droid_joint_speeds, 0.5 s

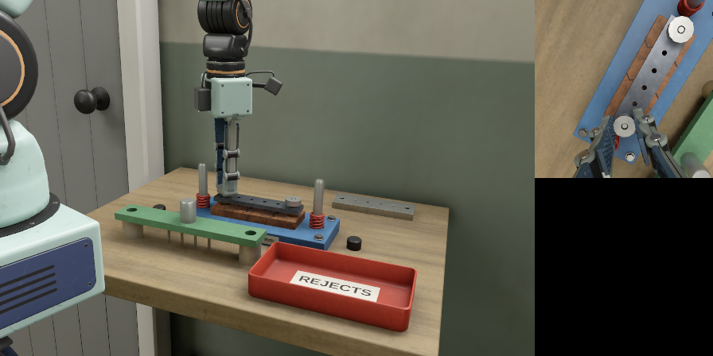R joints -5 25 4 119 -4 36 39, 446 59 82, 1 -1 -100, -47 -88 0, 25. Torso joints 383. Base. Camera -134 -499 355, 74 59 -31, 63 -77 3

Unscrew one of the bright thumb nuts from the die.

[-0.08, -0.01, -0.10, 0.01, 0.08, -0.01, 0.28, 0.72, 0.000, 0.000, 0.000, 0.000]
